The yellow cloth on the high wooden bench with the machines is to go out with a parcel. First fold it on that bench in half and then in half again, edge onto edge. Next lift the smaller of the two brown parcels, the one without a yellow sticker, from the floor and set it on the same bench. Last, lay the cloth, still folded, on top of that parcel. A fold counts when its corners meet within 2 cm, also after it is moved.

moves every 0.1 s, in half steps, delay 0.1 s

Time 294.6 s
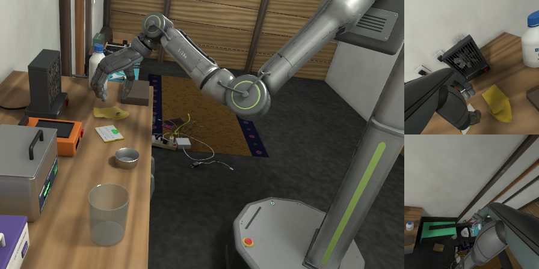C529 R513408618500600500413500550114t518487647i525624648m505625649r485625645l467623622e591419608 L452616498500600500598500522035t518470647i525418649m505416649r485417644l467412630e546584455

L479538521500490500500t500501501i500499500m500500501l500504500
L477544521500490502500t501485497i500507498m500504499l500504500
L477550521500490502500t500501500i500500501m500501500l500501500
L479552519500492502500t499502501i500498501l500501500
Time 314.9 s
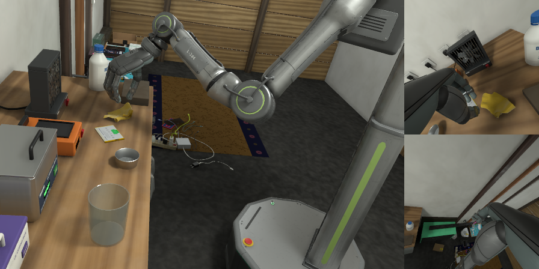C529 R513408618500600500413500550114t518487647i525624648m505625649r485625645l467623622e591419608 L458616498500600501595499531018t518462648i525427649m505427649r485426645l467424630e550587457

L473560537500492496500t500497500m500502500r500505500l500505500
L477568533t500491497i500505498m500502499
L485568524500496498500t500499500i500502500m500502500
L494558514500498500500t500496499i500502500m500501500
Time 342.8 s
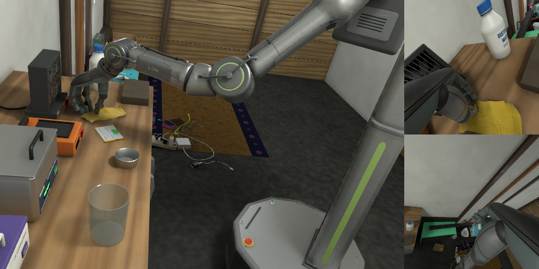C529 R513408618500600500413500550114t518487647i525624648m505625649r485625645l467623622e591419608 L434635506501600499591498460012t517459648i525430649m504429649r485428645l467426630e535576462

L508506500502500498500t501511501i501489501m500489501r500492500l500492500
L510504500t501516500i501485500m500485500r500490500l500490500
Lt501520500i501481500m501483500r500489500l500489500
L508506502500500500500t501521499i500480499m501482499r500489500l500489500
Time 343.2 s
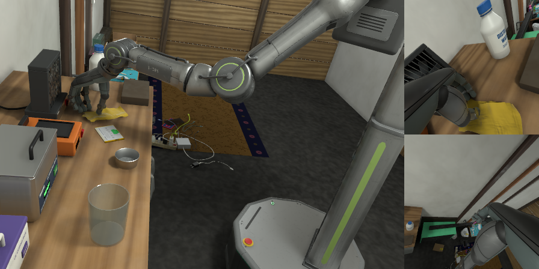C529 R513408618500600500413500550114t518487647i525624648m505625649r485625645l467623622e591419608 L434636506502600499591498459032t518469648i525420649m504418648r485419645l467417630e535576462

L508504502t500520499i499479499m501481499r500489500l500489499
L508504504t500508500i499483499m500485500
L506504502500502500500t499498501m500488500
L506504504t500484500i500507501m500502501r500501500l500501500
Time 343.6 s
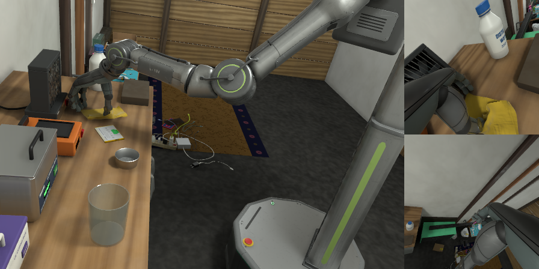C529 R513408618500600500413500550114t518487647i525624648m505625649r485625645l467623622e591419608 L435636506501600500591499459073t518489647i525397647m505399647r485407645l467404630e536577461

Lt501469496i500521500m500510501
L506504502t503458490i500527498m500515500
L508506502500502498500t503466490i500522497m500513499r500502500l500502500
Lt499522504i500492502m499501502r500498500l500498500
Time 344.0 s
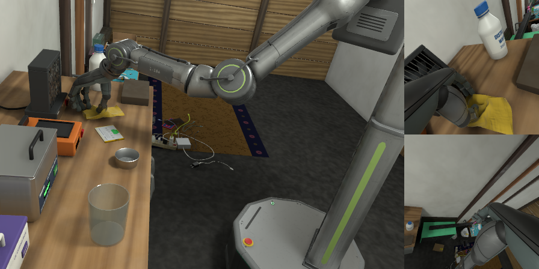C529 R513409618500600500413500550114t518487647i525624648m505625649r485625645l467623622e591419608 L435636507501600500591499458020t520453642i525419647m505409647r485408645l467406630e536577461

L508502502m499496503l500498500
L508504502i500484503m500494504
L506506504500502498500i500489501m500494502
Li501492500
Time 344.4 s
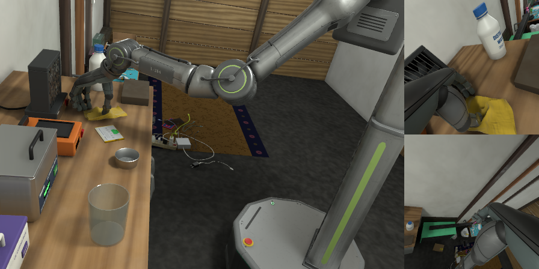C529 R513408618500600500413500550114t518487647i525624648m505625649r485625645l467623622e591419608 L436635507501600500591499458052t518480648i525410649m505410649r485406645l467404630e536578461

Li501493500m500494501
L502508502m500494502
hold
Li500498500m500494502
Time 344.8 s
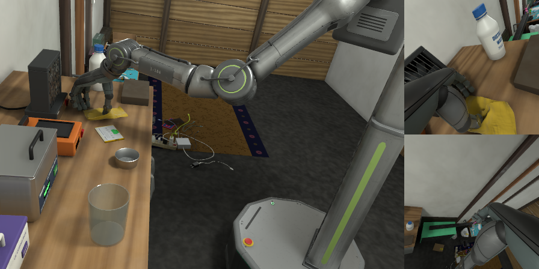C529 R513409618500600500413500550114t518487647i525624648m505625649r485625645l467623622e591419608 L436635507501600500590499457057t518481648i525404649m504409649r485406645l467404630e536578461

Li500499500
L502504500i500501500m501493502
L500496502
L500482502i500502500
L498462504i500502500m500494502
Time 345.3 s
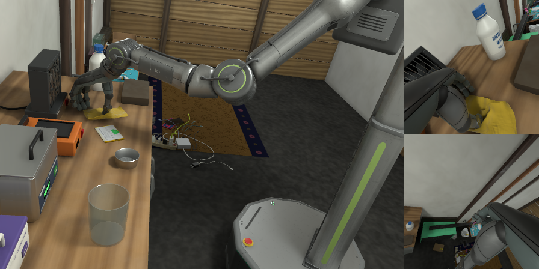C529 R513408618500600500413500550114t518487647i525624648m505625649r485625645l467623622e591419608 L436635508501600500590499457058t518482648i525404649m505407649r485406645l467404630e536577461

L500448502i500502500
L500454502m499504499
Li500501500m500505498
hold
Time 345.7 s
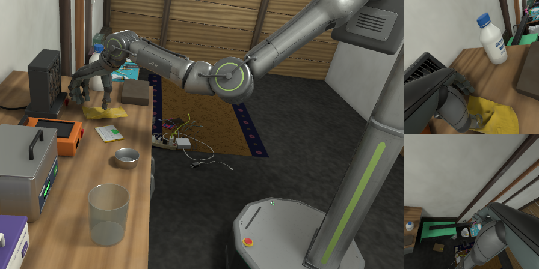C529 R513408618500600500413500550114t518487647i525624648m505625649r485625645l467623622e591419608 L435629508502600500590498457059t518482648i525406649m505402651r485406645l467404630e534576460

Lm500502499
hold
hold
L504496500
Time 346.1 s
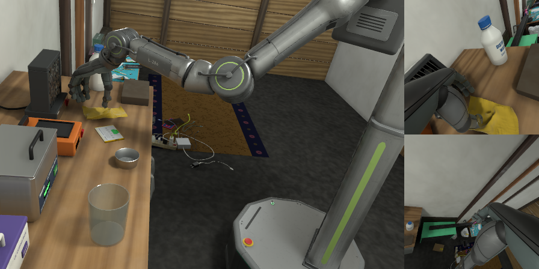C529 R513408618500600500413500550114t518487647i525624648m505625649r485625645l467623622e591419608 L435628508502600500590498457057t518482648i525407649m505407649r485406645l467404630e534575460

L504496500500502502500t500498500i500502500m500502500r500503500l500503500
L506496500500506502500t500494500i500506500m500505500r500507500l500507500
L506496500500512500500t500491500i500509500m500508500r500510500l500510500
L506494502500516500500t500489500i500510500m500510500r500511500l500511500
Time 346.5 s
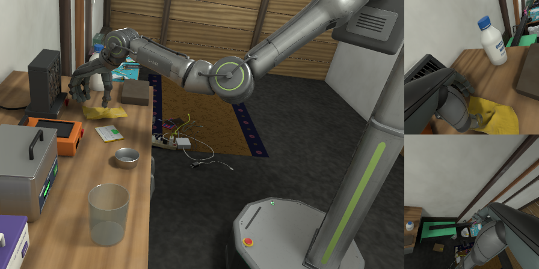C529 R513408618500600500413500550114t518487647i525624648m505625649r485625645l467623622e591419608 L435628508502600500590498456053t518480648i525409649m505409649r485409645l467408630e534576460

L506494502498520500500t500490500i500511500m500511500r500510500l500511500
L508494502498522500500t500490500i500511500m500511500r500510500l500511500
L510494500500524500500t500490500i500510500m500511500l500505500
L510494500500526500500t500497500i500505500m500505500r500506499l500504500
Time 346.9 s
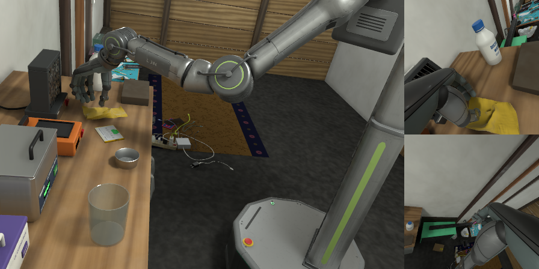C529 R513408618500600500413500550114t518487647i525624648m505625649r485625645l467623622e591419608 L436628508502600499584498446027t518467648i525423649m505422649r485423645l467422630e533574459

L510494500500526500500t500497500i500503500m500504500l500502500
L510492502500526500500m500501500
L508492502500526500500t500491497i499505498m500502499
L508492502500528500500t500499500i500501500m500501500
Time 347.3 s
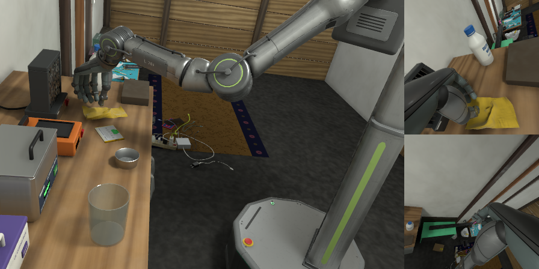C529 R513408618500600500413500550114t518487647i525624648m505625649r485625645l467623622e591419608 L437628508502600498575498434015t518462648i525429649m505429649r485429644l467426630e532573458

L510494500500528500500t500497500i500502500
L510496500500526500500t501493498i500504499m500502499
L510502500500526500500t500501500i500499500m500499500
L508508500498524500500
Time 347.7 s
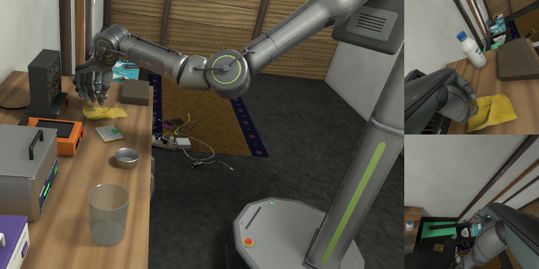C529 R513408618500600500413500550114t518487647i525624648m505625649r485625645l467623622e591419608 L438627508501600498564498423007t518456647i525432649m505430649r485429644l467426630e531571457

L508514502498522500500m500499501
L508520502500518500500t500502501
L508524502500514500500
L506528500
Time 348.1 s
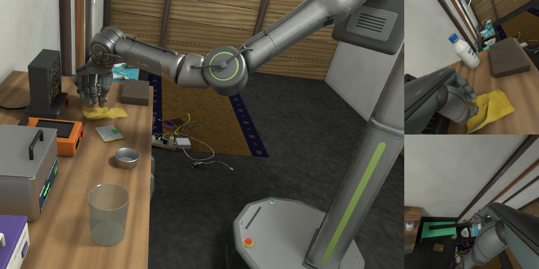C529 R513408618500600500413500550114t518487647i525624648m505625649r485625645l467623622e591419608 L439630508501600497553497415012t518459647i525430649m505429649r485429644l467426630e529570459

L504526500500506500500
L504518500
hold
hold
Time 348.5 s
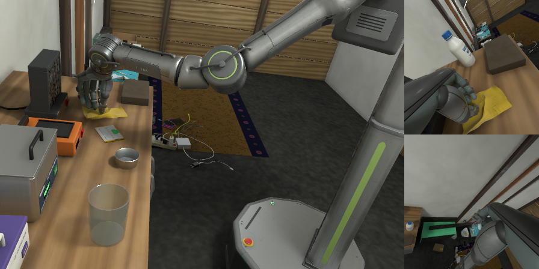C529 R513408618500600500413500550114t518487647i525624648m505625649r485625645l467623622e591419608 L439634508501600497549497413012t518459648i525430649m505429649r485429644l467426630e528570461

hold
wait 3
L504500500
L504504500
L504506500
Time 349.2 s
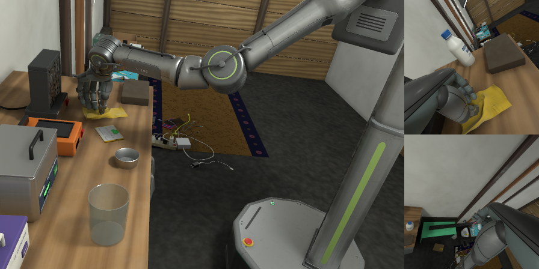C529 R513408618500600500413500550114t518487647i525624648m505625649r485625645l467623622e591419608 L439635508501600497549497413012t518459648i525430649m505429649r485429644l467426630e528570461

L502506500
hold
Lm500499500
Li500498501
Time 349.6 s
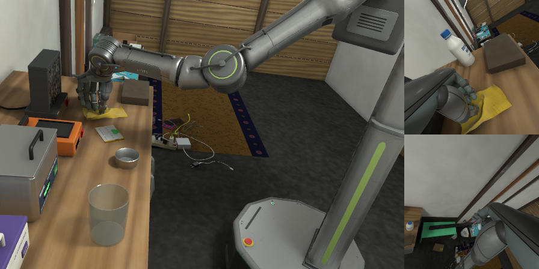C529 R513408618500600500413500550114t518487647i525624648m505625649r485625645l467623622e591419608 L439635508501600498549498413011t518459648i525431649m505430649r485429644l467426630e528570462

hold
Lm500499501
L504504498t500501500i500496501m500498501r500499500l500499500
L504504498498498500500t500505500i500491501m500494500r500495500l500496500
L504506496498496500500t500508500i500486501m500489500r500492500l500492500
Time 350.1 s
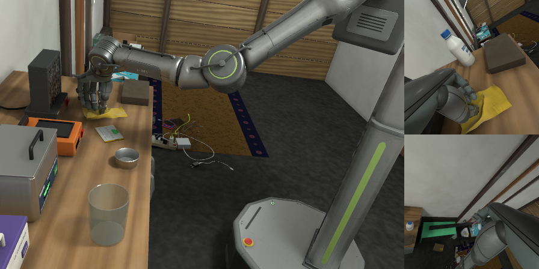C529 R513408618500600500413500550114t518487647i525624648m505625649r485625645l467623622e591419608 L439635508501600498549498413012t518460648i525431649m505429649r485428644l467425630e528570462

Lt500510500i500482501m500484500r500490500l500490500
L504506498498494500500t500511500i500478501m500483500r500489500l500489500
Lt500511500i500476500m500482500r500489500l500489500
L506506500498494500500t500511500i500476499m500483499r500489500l500490500
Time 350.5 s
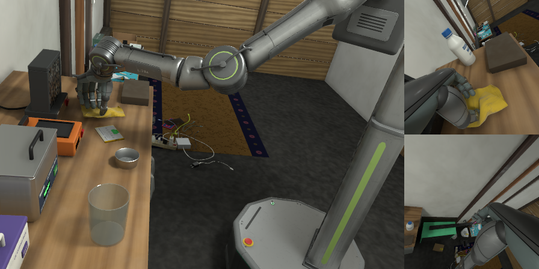C529 R513408618500600500413500550114t518487647i525624648m505625649r485625645l467623622e591419608 L439635508501600497551497414041t518472648i525415648m505411648r485415644l467413630e529570461

L506506502t500511500i500477499m500484499r500490500l501492500
L504506502498494498500t500512500i500480498m500485499r500490500l501493500
Lt500512500i500483498m500486499r500489500l500490500
L504504500498496498500t500513500i500485498m500486500r500489500l499488499
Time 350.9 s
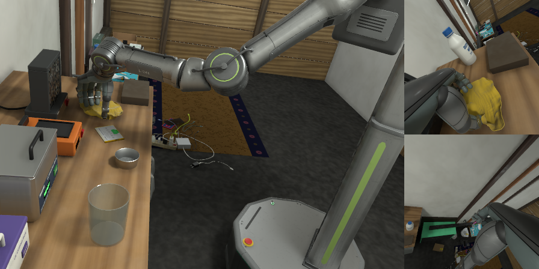C529 R513408618500600500413500550114t518487647i525624648m505625649r485625645l467623622e591419608 L439636508501600498553498416077t518485648i525388647m505393647r485402644l468401630e530571461

L504504502498496500500t500512500i500493500m499485500r500489500l499489498
L504504502498494500500t500511500i500503503m499485501r500489500l500491497
Lt500511500i500504503m500486500r501489500l500491496
L506506500498494498500t500510500i500500502m500487500r501490500l500491496
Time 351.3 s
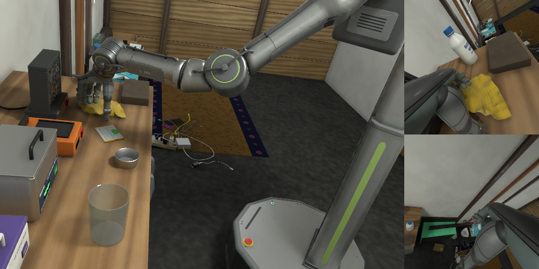C529 R513408618500600500413500550114t518487647i525624648m505625649r485625645l467623622e591419608 L439636508500600498556498417105t518501648i525380648m504376647r485387645l467387627e530572460

L506506500t500510499i501495500m500488500r500491500l500492496
L506506500498496498500r500493500
L506506502498496498500m499497501
L504506502498494496500m499502502
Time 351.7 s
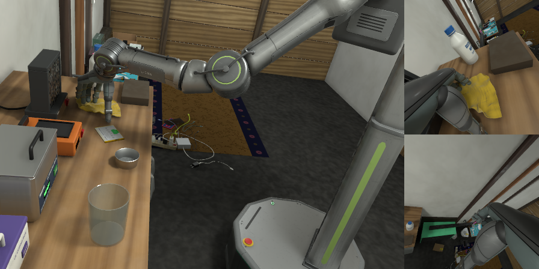C529 R513408618500600500413500550114t518487647i525624648m505625649r485625645l467623622e591419608 L439636508500600498558498418114t518512647i525374647m505364647r485376645l467378623e531572460

L504506502m499505502
L504508500496494496500i501503501m499506502
L506508500i500504501m499508502
L506508500496494498500i500505501m498510502
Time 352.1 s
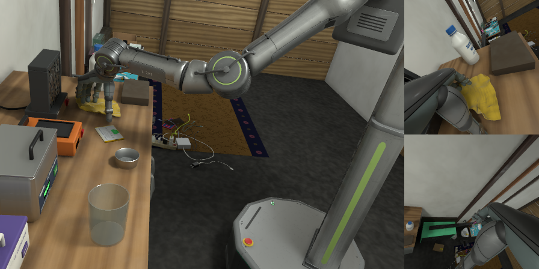C529 R513408618500600500413500550114t518487647i525624648m505625649r485625645l467623622e591419608 L439636509500600499560499420114t518512647i525376648m506366648r485375645l467378623e531573460

Li500506501m498511502
L508508498496494496500i500506502m498512502
L508508498496494496500i500506502m499511502
L508508498496494496500i500507502m499511502
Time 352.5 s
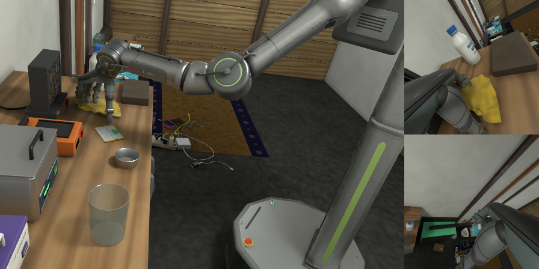C529 R513408618500600500413500550114t518487647i525624648m505625649r485625645l467623622e591419608 L439636509500600499562499422114t518512647i525381649m504372648r485375645l467378623e532574460

L508510498496494496500i500507502m500509502
L508510498m500508502
L508510498496496496500i500505501m501506502
L508510498494494494500
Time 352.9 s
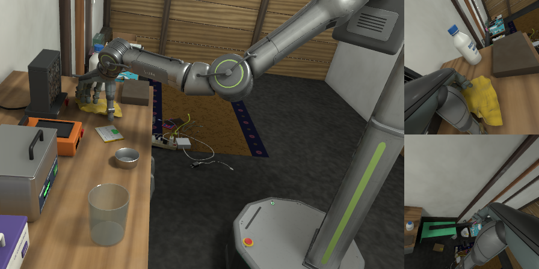C529 R513408618500600500413500550114t518487647i525624648m505625649r485625645l467623622e591419608 L440635510499600499564500423113t518512647i525385651m504377649r485375645l467378623e533574460

Li499503500
L510510498494494494500i499501500m501504501
L510510498496494496500
L510510498
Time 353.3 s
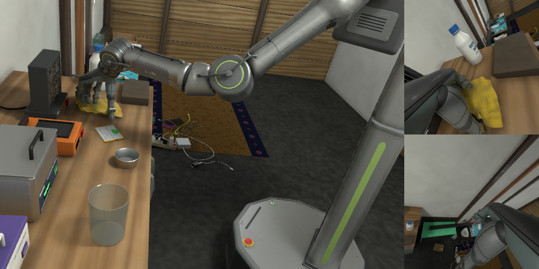C529 R513408618500600500413500550114t518487647i525624648m505625649r485625645l467623622e591419608 L440635510500600499567499425113t518512647i524387651m504377650r485375645l467378623e533575460

L510510498496496496500
L508508500496496494500i500499500m501504500
L508508500496494494500m501503500
L508508502
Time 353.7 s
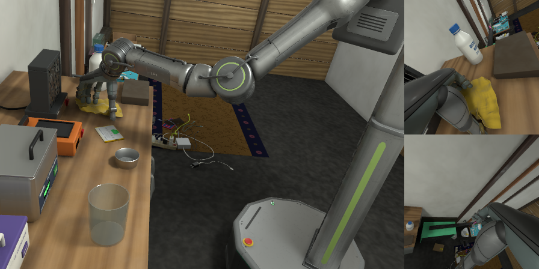C529 R513408618500600500413500550114t518487647i525624648m505625649r485625645l467623622e591419608 L440635510500600499569499427113t518512647i524386651m505377649r485375645l467378623e534576459

L506508502496496496500
Lm500502501
Li501499500
Lm500501501
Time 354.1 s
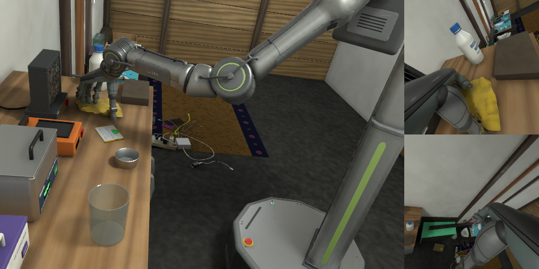C529 R513408618500600500413500550114t518487647i525624648m505625649r485625645l467623622e591419608 L440635511500600499570499429113t518513647i524386651m505378649r485375645l467378623e535576460

Li501498499
Lm500500501
L506506500i501498499m500499500
L506496500
L506478500i500494499m500498500
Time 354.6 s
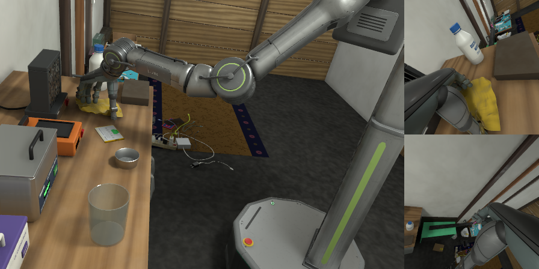C529 R513408618500600500413500550114t518487647i525624648m505625649r485625645l467623622e591419608 L441635511500600499570499429114t518513647i525384650m505378649r485375645l467378623e535576460

L504454500i500494499
L502436500i499495499
L504448500
Li500499500
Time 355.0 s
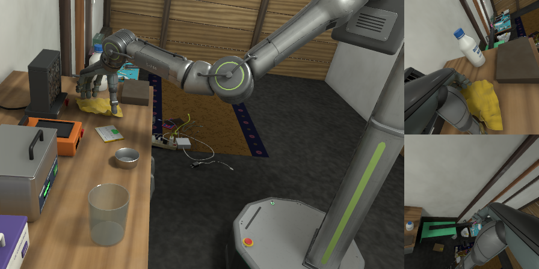C529 R513408618500600500413500550114t518487647i525624648m505625649r485625645l467623622e591419608 L441629510502600498570497429114t518513647i525377649m505376649r485375645l467378623e534575458

hold
hold
hold
hold
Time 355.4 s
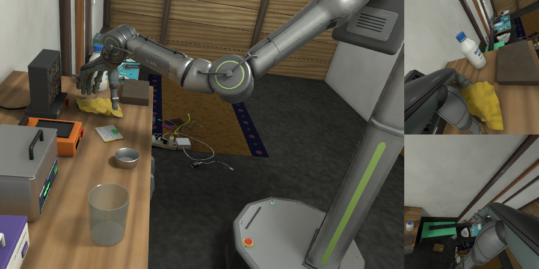C529 R513408618500600500413500550114t518487647i525624648m505625649r485625645l467623622e591419608 L441627511502600497570497429114t518513647i525377649m505376649r485375645l467378623e533574458

hold
L486482492500506502500t500495501i500502501m500502500r500502500l500502501
L466468483502512502500t500491501i500506501m500505500r500506500l500504502
L445450474504518502500t500489501i500509501m500509500r500509500l500506503
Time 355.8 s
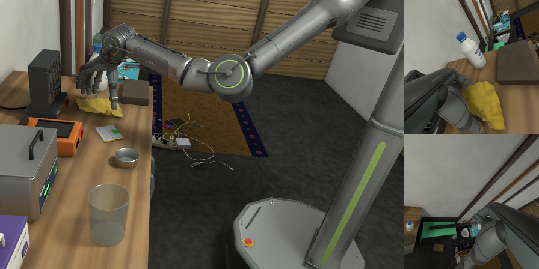C529 R513408618500600500413500550114t518487647i525624648m505625649r485625645l467623622e591419608 L440626510502600497569497428114t518509648i525378649m505377649r485377645l467379624e533574457

L435444472504520502500t500489500i500510500m500510500r500510500l500506503
L437444472504520502500t500490500i500509499m500511500r500510500l500505503
L449452479502516504500t500490500i500509499m500510500r500511500l500506503
L470468485502510502500t500490500i500509500m500511500r500511500l500508503
